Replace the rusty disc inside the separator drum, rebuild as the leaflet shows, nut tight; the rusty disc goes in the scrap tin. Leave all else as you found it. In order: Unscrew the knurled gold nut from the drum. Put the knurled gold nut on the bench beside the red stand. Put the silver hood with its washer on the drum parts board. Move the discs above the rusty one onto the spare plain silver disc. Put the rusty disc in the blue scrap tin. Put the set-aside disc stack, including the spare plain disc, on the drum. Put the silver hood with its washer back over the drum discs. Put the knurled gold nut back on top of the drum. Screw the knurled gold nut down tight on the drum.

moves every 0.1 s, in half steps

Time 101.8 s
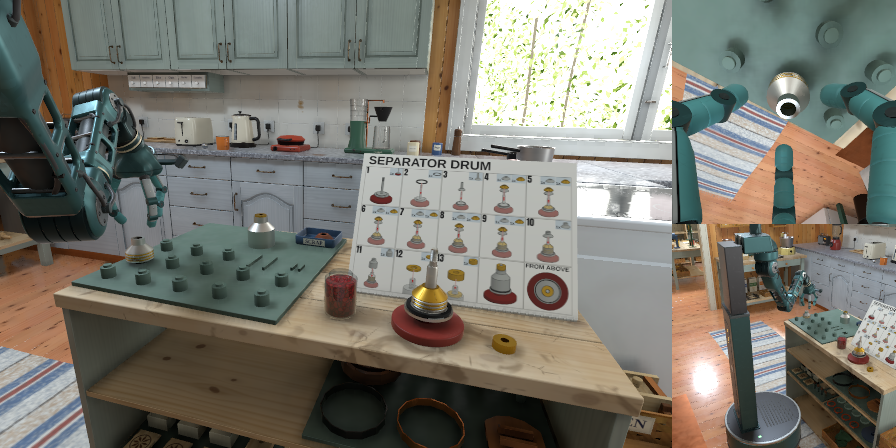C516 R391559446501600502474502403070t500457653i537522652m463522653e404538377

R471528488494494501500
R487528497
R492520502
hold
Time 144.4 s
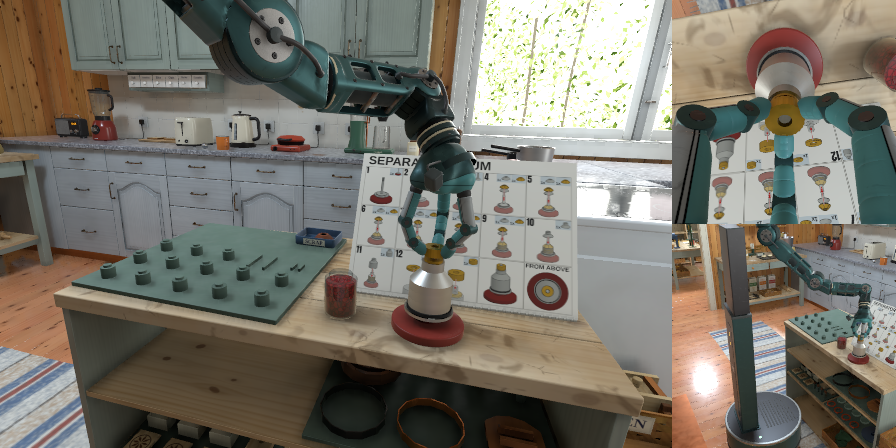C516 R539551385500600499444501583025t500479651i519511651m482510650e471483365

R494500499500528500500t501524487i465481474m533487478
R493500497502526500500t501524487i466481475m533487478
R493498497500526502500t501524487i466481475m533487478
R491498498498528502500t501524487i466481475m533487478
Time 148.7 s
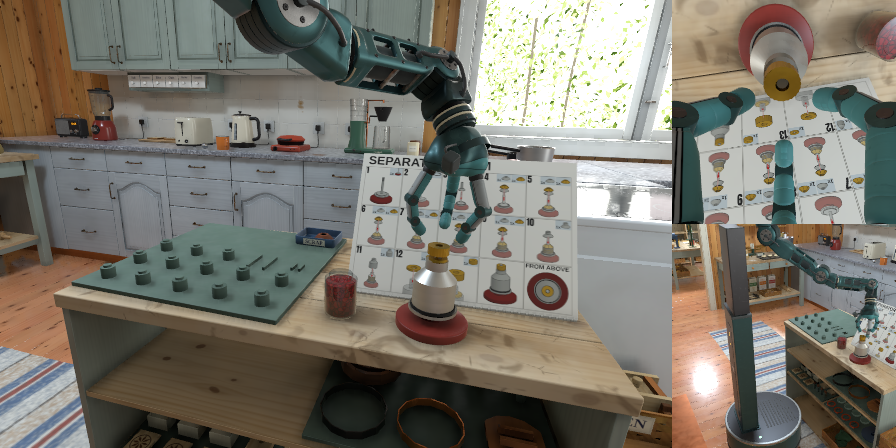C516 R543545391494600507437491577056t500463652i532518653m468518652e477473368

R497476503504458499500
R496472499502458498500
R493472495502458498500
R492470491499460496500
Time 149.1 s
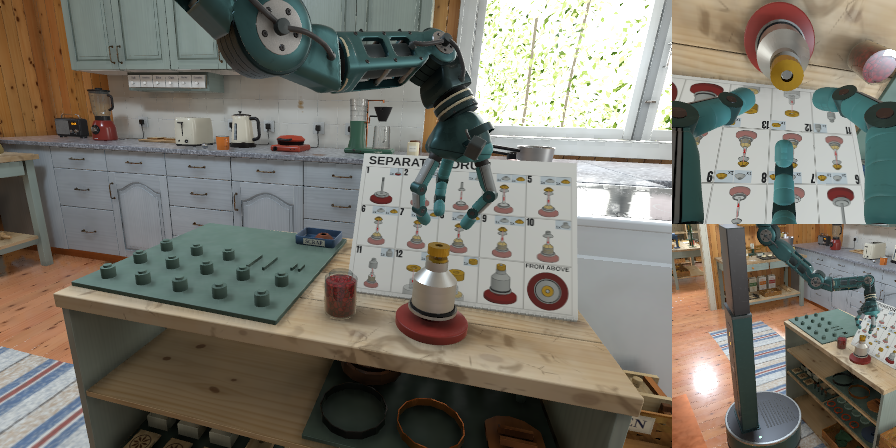C516 R543540391493600506419491558056t500463652i532518653m468518652e473481364

R491468488497462495500
R491470486496464493500
R491474486496468493500
R491478488496474493500
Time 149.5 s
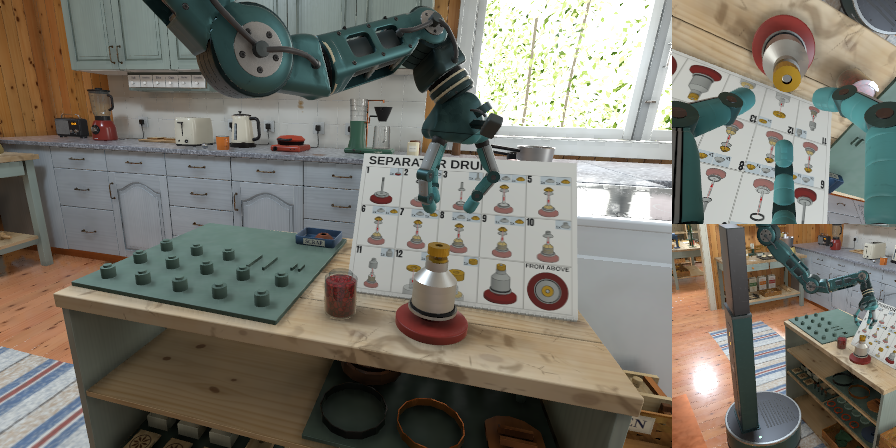C516 R542533388497600502406497533056t500463652i532518653m468518652e468487361

R492480490495480495500
R492486491495486495500
R495492495497492497500
R496498499500496498500
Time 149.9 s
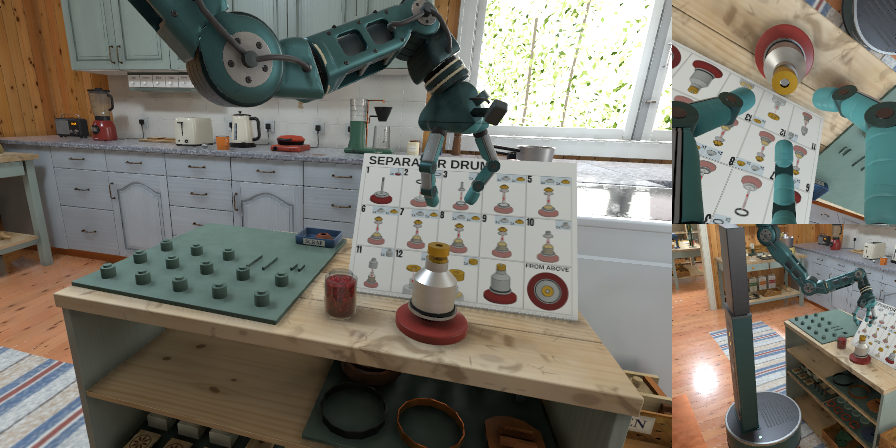C516 R541530386500600500403500524056t500463652i532518653m468518652e466489359

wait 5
R497502503
hold
hold
R496500501
hold
R496502501
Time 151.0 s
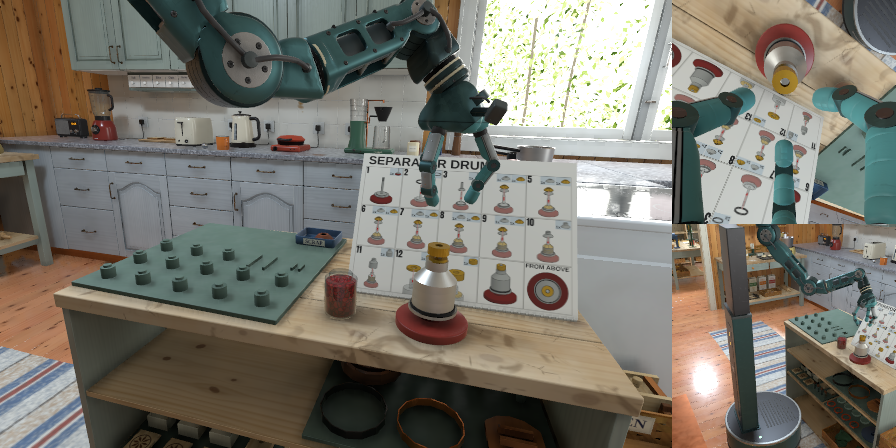C516 R541530386500600500403500524056t500463652i532518653m468518652e466490359

R496510501e516496497
R496520501e516506497
R496524501e518514496
R498516500e518508498
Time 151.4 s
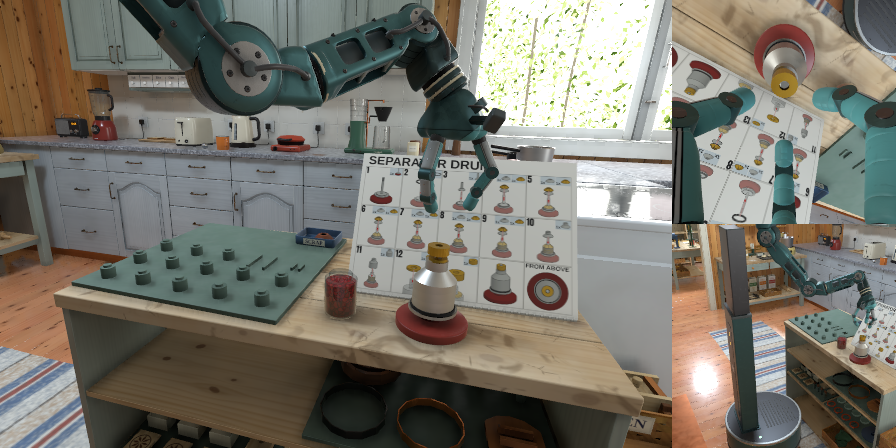C516 R541533386500600500403500524056t500463652i532518653m468518652e465492359

hold
hold
hold
hold
R497506503501494504500t500503500i497498500m503499500
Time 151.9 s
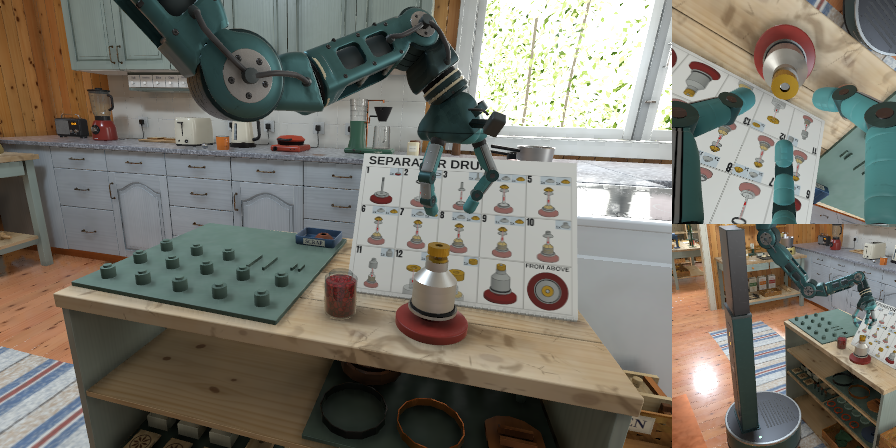C516 R541534386500600500403500524056t500463652i532518653m468518652e466493359

R497512503502486508500t500505500i496497500m504498500
R498516500503478512500
R500520500501474514500t500504499i495497498m505497499
R500522500501470514500t500513496i484491494m516491494
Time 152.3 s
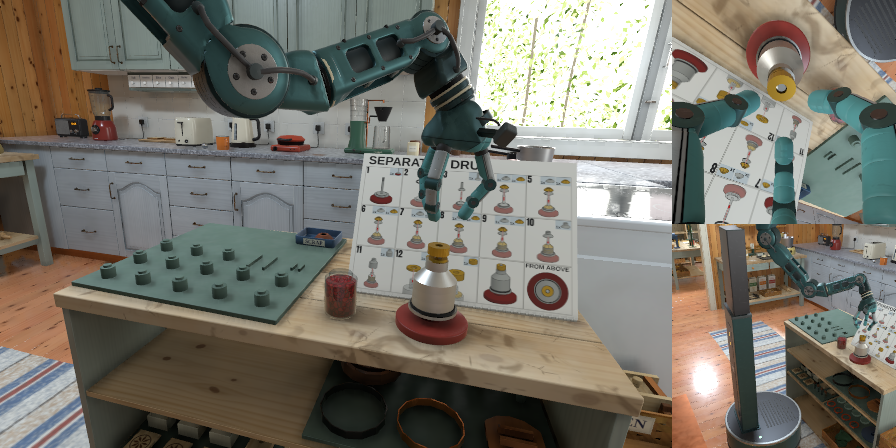C516 R541537386492600501401492511047t500468652i527516652m472516652e468492358

R498522500501470516500t500503499i496498499m503498499
R498520500501470516500t500498501i503502501m497502501
R498522500499470515500i508505503
R496526501497470515500m495503502
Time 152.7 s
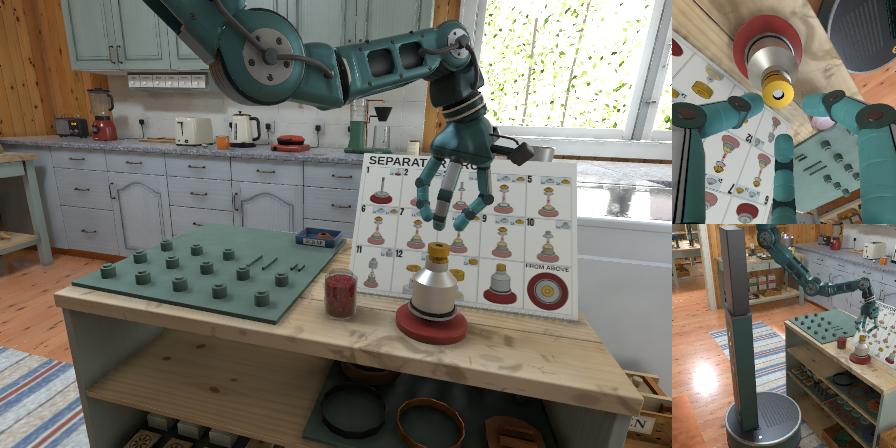C516 R541541386481598498402481489042t500470652i525514651m475515651e473488358

R494528501497470515500
R496534501498474511500
R494538501499480504500
R492534500
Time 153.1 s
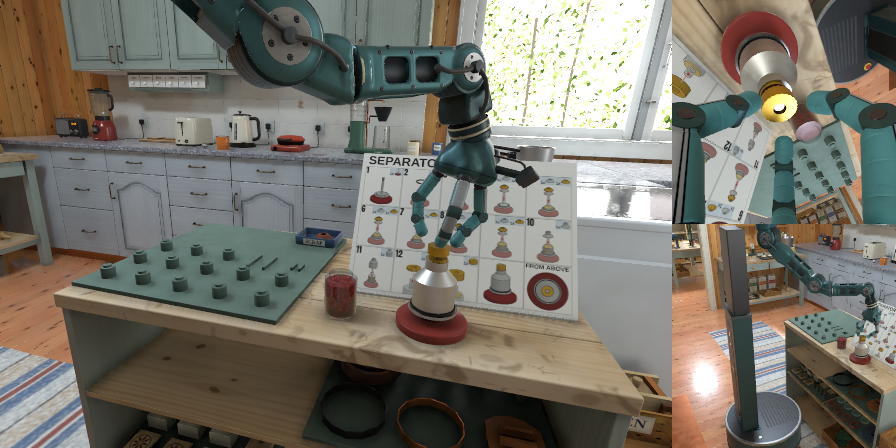C516 R541547386474596492408473473045t500469652i527515652m473516652e477484359

R492524500500496500500
R494514499
hold
hold
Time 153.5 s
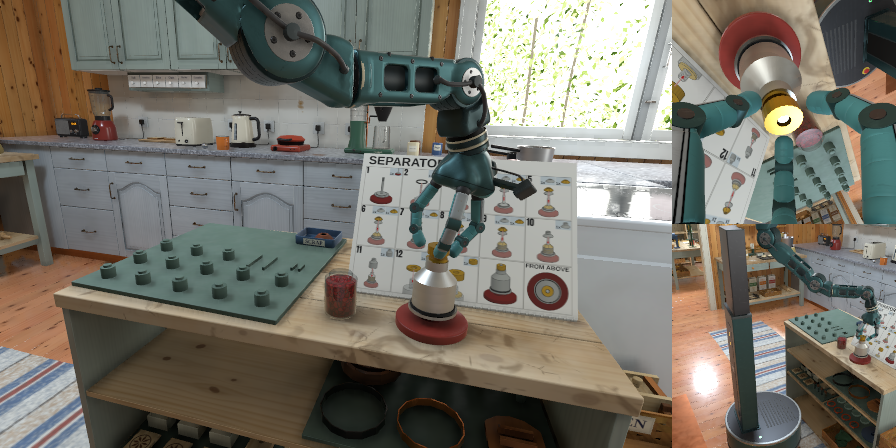C516 R541551386474596491409472470045t500469652i527515652m473516652e477483359

hold
hold
Rt500505500i496498500m505497500
Rt500510500i491495500m509495500
Rt500504499i495497499m505497499
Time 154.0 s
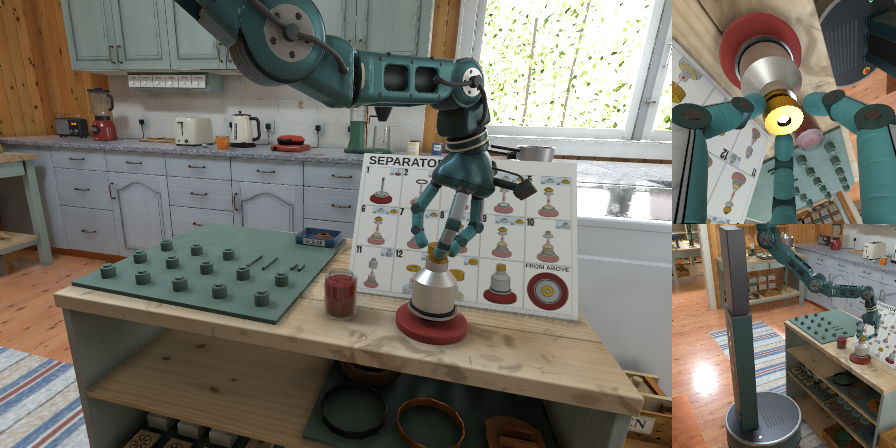C516 R541551386474596491408473470034t500475653i522513652m478513652e477483359

Rt500512495i484491493m516491493
Rt500521489i475485484m525485484
Rt500523488i473484482m527484482
Rt500522489
Rt500522489i473484482
Ri472484481m526485482
Rt500523488m527484481
Ri471483480
Ri471483479m528484480
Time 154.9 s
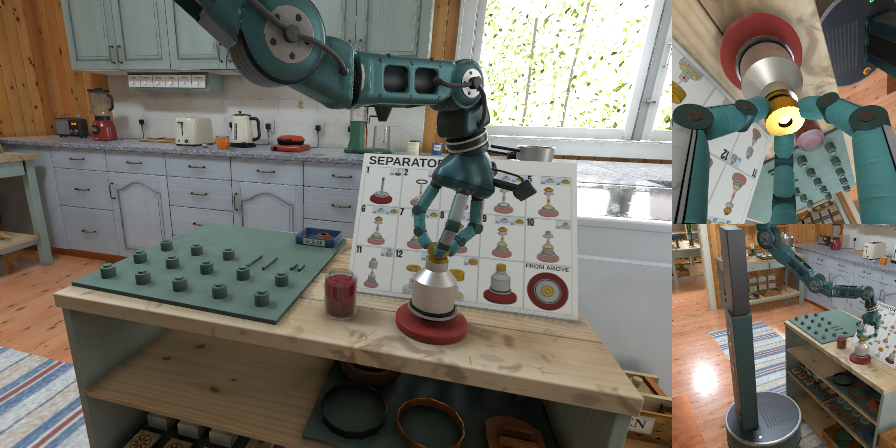C516 R541552386474596491408473470027t500478650i519511651m482510650e477483359

R493496497500526500500t500524487m529484479
R493496495500572500500i470482478
R492496493500606500500
R492496493500618500500
